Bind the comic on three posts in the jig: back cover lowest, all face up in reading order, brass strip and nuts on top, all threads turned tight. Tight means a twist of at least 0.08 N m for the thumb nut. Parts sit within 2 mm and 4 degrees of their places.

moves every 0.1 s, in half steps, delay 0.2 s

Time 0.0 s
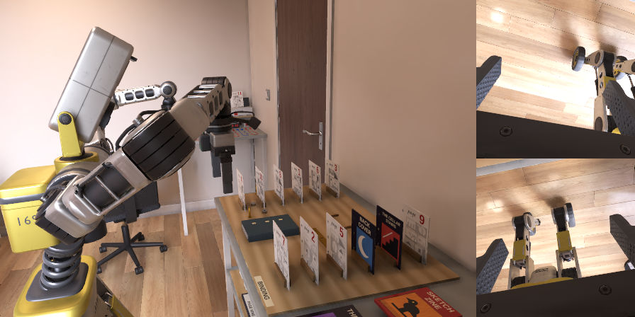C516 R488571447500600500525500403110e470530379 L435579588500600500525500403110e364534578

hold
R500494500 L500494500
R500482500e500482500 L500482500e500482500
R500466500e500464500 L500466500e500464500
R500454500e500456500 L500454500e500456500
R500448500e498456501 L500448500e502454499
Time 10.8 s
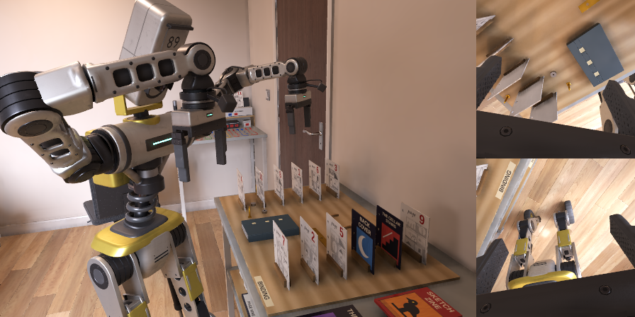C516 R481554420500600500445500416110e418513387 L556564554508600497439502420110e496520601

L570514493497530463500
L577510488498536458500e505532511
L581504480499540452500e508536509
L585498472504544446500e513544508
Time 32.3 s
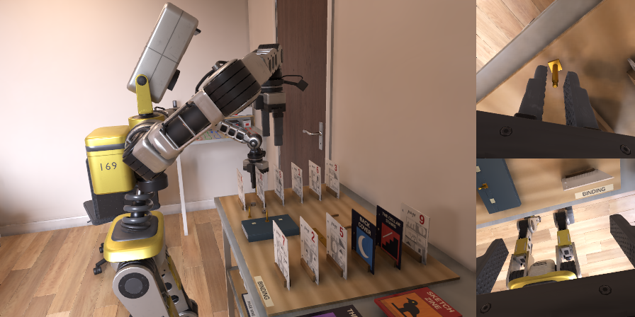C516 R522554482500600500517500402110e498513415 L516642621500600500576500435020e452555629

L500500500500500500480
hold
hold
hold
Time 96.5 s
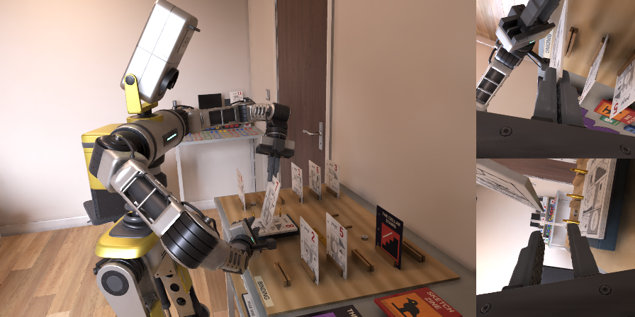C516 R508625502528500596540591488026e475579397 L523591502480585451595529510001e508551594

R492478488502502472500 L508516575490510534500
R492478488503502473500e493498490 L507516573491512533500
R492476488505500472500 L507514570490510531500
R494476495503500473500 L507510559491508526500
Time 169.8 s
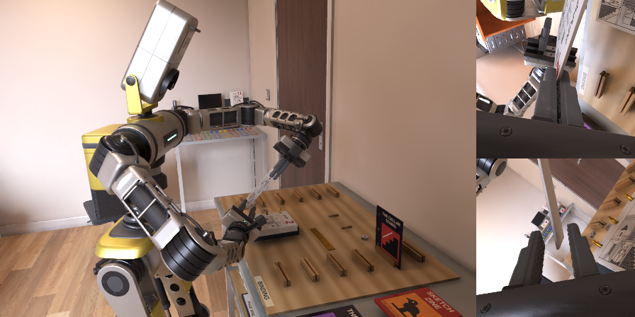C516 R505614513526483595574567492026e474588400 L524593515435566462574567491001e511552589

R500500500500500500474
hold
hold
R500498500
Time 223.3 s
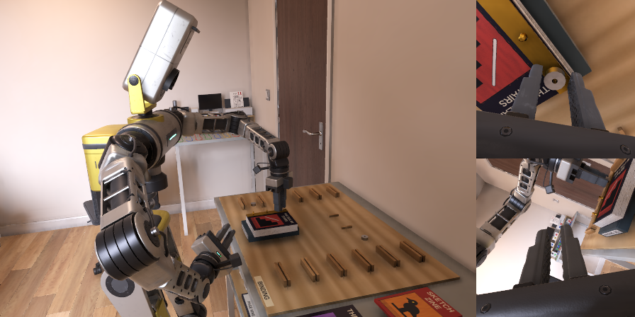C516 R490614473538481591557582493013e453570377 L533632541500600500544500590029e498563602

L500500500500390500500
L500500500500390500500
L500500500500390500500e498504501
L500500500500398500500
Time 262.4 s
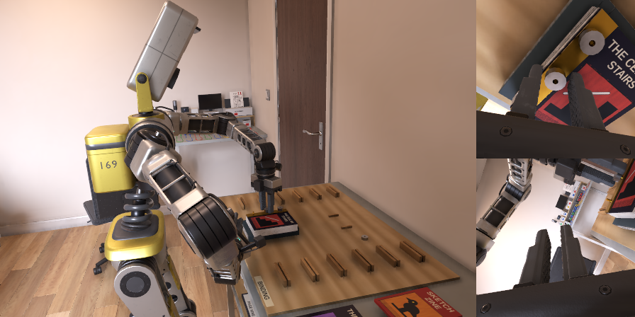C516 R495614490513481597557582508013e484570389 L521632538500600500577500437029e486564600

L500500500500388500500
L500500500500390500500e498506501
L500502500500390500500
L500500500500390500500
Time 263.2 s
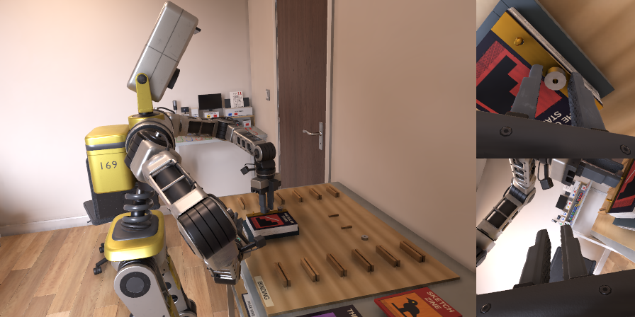C516 R495614490513481597557582508013e484570389 L521632538500600500555500583029e485569600

L500500500500390500500
L500500500500390500500
L500500500500390500500
L500500500500398500500e497508499
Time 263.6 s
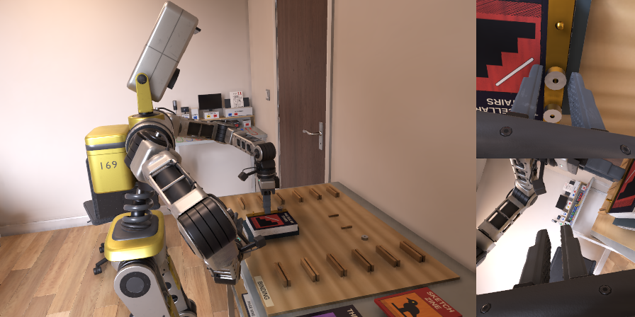C516 R495614490513481597557582508013e484570389 L521632538500600500475500597029e484572600

L500500500500436500500
L500500500500476500500
hold
hold
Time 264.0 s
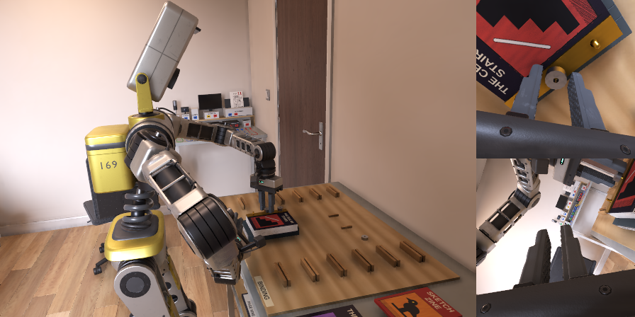C516 R495614490513481597557582508013e484570389 L521632538500600500425500566029e483574600

L500500500500548500487
L500500500500594500500
L500500500500610500500
L500500500500610500500
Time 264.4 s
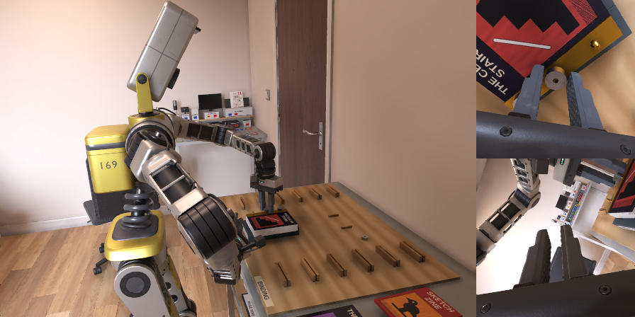C516 R495614490513481597557582508013e484570389 L521632538500600500442500582021e484572600

L500500500500610500500
L500500500500610500500
L500500500500610500500
L500500500500610500500
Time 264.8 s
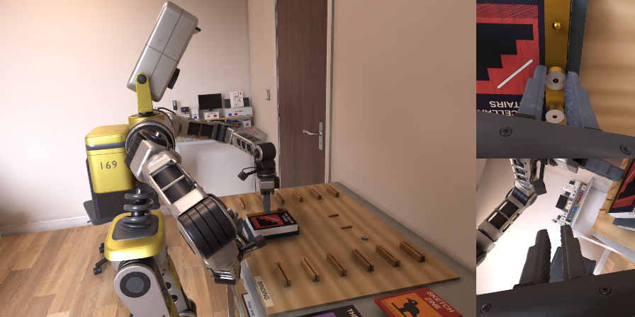C516 R495614490513481597557582508013e484570389 L521632538500600500522500598021e485569600

L500500500500610500500
L500500500500612500500
L501500502500612500500
L501500502500610500500e504482499
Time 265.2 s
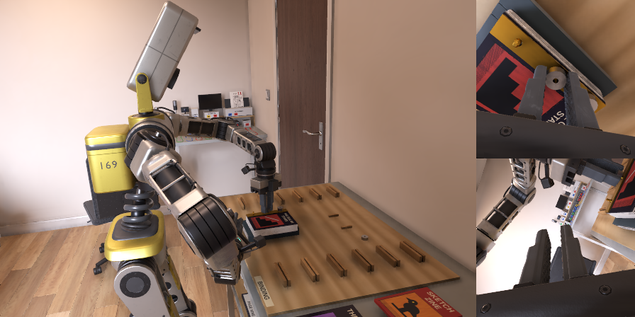C516 R495614490513481597557582508013e484570389 L521632538499600500587501549021e485567600

L501500502499610498500
L500500500499610498500
L500500500502610499500
L500500500502610499500
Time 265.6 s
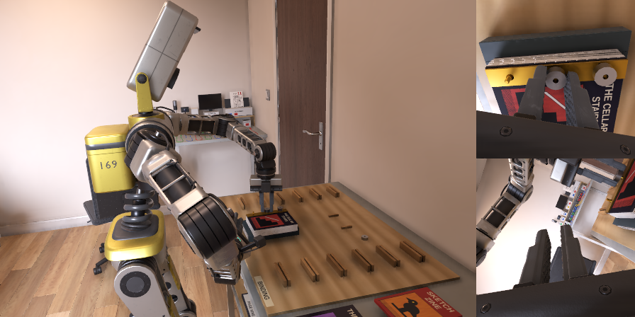C516 R495614490513481597557582508013e484570389 L521632538500600499595500468021e486564600

L501500502500610500500
L501500502500610500500
L500500500500610500500
L500500500500610500500
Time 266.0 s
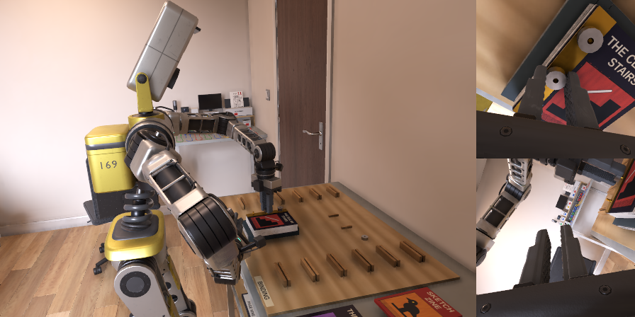C516 R495614490513481597557582508013e484570389 L521632538500600500550500413021e486562600

L500500500500612500500
L500500500502604499500
L500500500502564499500
L500500500500514500510
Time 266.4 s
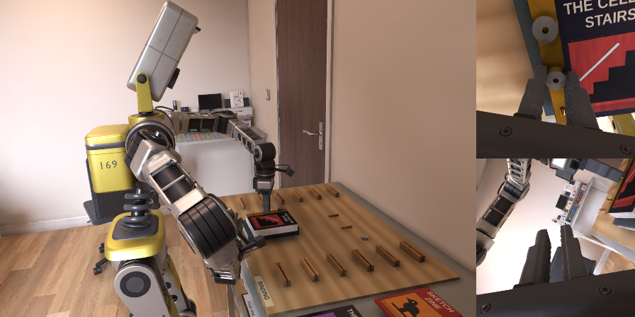C516 R495614490513481597557582508013e484570389 L521632538500600500469500405021e487561600

L501500502500456500508
L500500500500412500500e500500500
L500500500500394500500
L500500500500390500500
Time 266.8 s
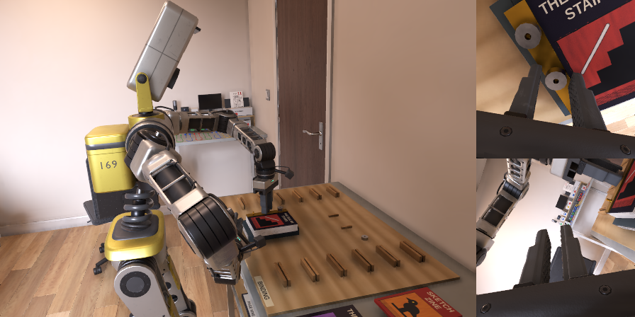C516 R495614490513481597557582508013e484570389 L521632539500600500465500406029e487560600

L500500500500390500500
L500500500500390500500
L500500500500390500500
L500502500500390500500
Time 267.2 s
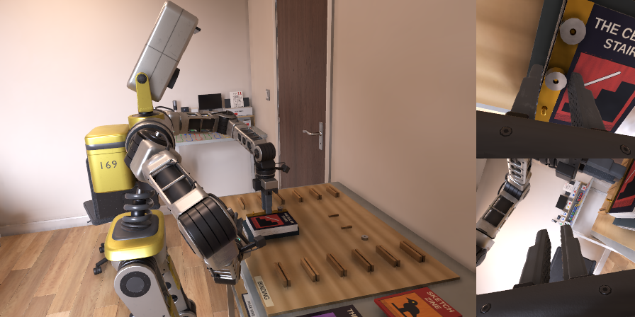C516 R495614490513481597557582508013e484570389 L521632538500600500535500406029e487562600

L500500500500390500500
L500500500500390500500
L500500500500390500500
L500500500500388500500e498506501
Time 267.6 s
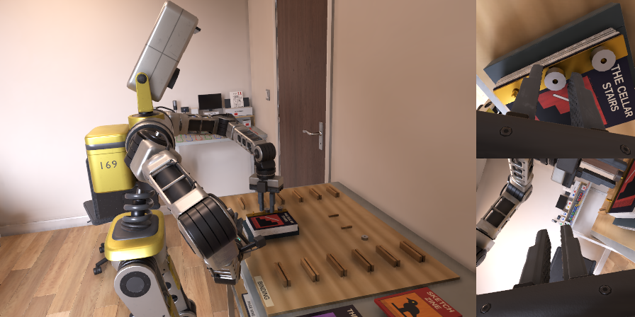C516 R495614490513481597557582508013e484570389 L521632538500600500593500464029e486564600

L500500500500388500500
L500500500500390500500
L500500500500390500500
L500500500500390500500
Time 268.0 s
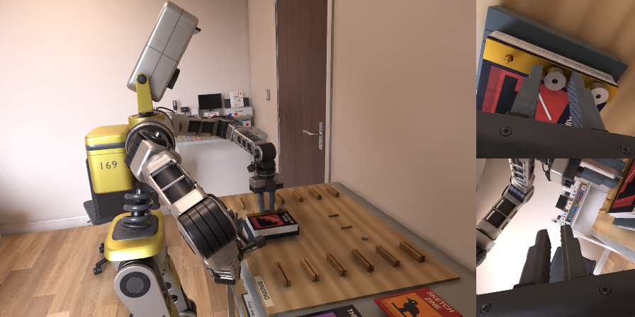C516 R495614490513481597557582508013e484570389 L521632538500600500589500545029e486566600

L500500500500390500500
L500500500500390500500
L500500500502390499500
L500500500502390499500
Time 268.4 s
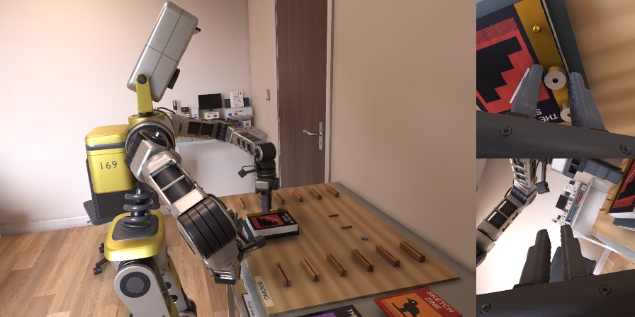C516 R495614490513481597557582508013e484570389 L521632538500600500527500596029e485569600

L499500498500390500500
L500502500500398500500
L500500500500436500500
hold
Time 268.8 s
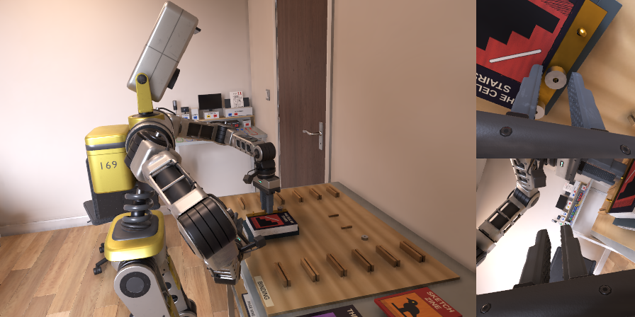C516 R495614490513481597557582508013e484570389 L521632538500600500446500584029e484573600

L500500500500496500500
hold
hold
L500500500500548500487
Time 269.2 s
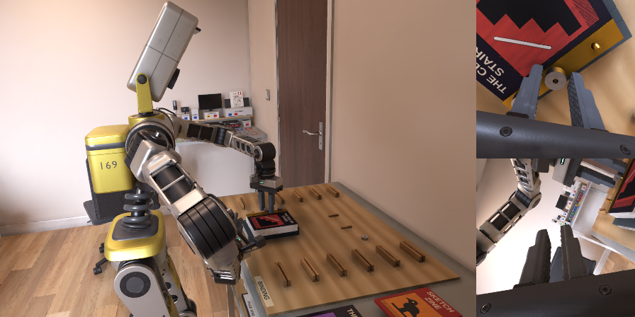C516 R495614490513481597557582508013e484570389 L521632538500600500425500566029e483574600

L500500500500594500500e505478504
L500500500500610500500
L500500500500610500500
L500500500500610500500
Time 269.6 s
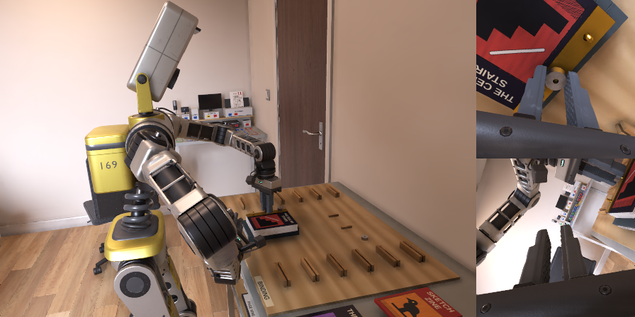C516 R495614490513481597557582508013e484570389 L521633538500600500461500592021e484571600

L500500500500610500500
L500500500500610500500
L500500500500610500500
L500500500500610500500
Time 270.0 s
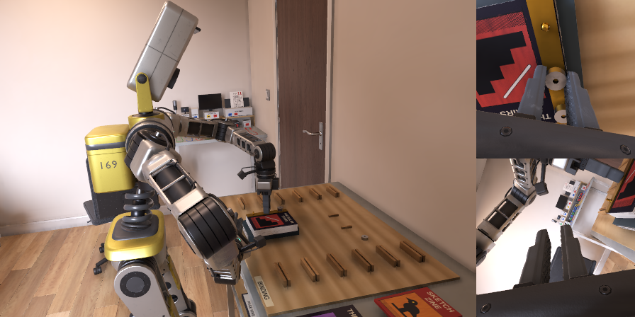C516 R495614490513481597557582508013e484570389 L521633538500600500542500591021e485568600

L500500500500610500500
L500500500500610500500
L500500500500612500500
L501500502500612500500
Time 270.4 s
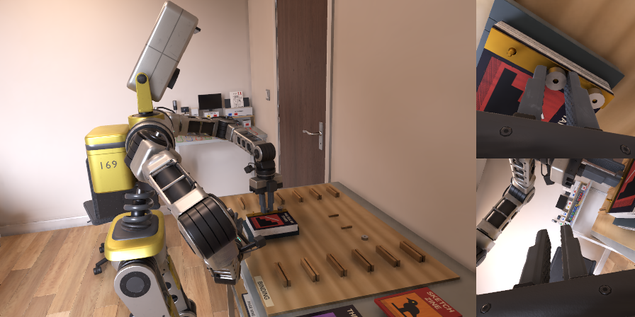C516 R495614490513481597557582508013e484570389 L521633538500600500595500530021e486566600

L501500502500610500500
L501500502500610500500
L500500500502610499500
L500500500502610499500
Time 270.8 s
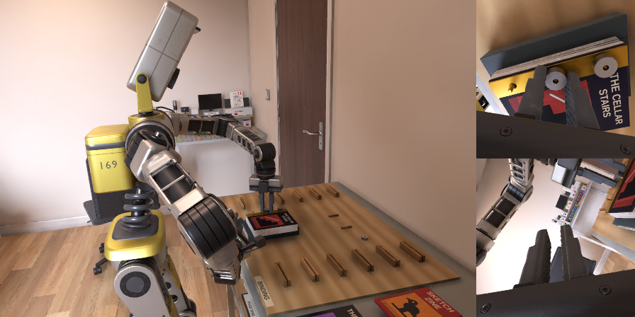C516 R495614490513481597557582508013e484570389 L521633538500600499586500449021e486564600

L501500502500610500500
L501500502500610500500e505484497
L501500502502610499500
L500500500502610499500
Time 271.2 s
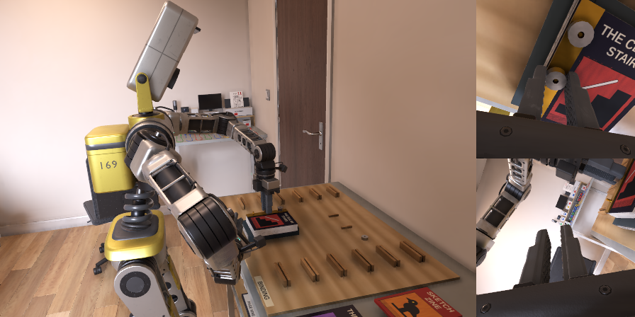C516 R495614490513481597557582508013e484570389 L521633538500600500531500405021e486562600

L500500500500604500500
L500500500500564500500
L500500500500514500510
L500500500500458500508
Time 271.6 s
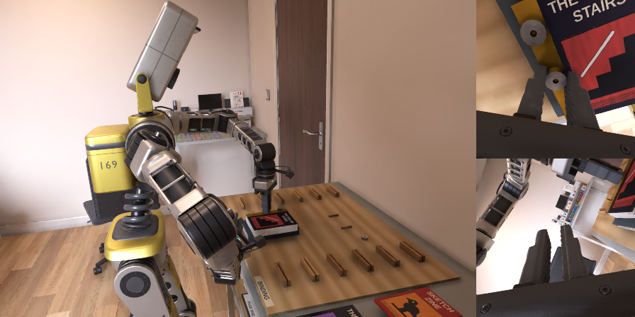C516 R495614490513481597557582508013e484570389 L521633538500600500447500415021e487560600

L501500502500412500500
L500500500500394500500
L500500500500390500500
L500500500500390500500
